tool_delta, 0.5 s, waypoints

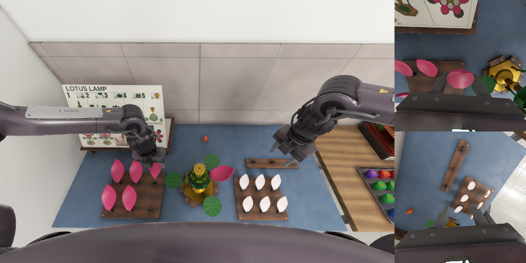R 300 510 255, 0 100 0, 51 0 -86, 52. L -176 621 271, 1 100 1, 100 -1 -7, 58. Base. Head 0 54. Camera 740, 0 81 58, 100 0 0

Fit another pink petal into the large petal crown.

R501500501 L521636381499503548490 B500500500 E500500
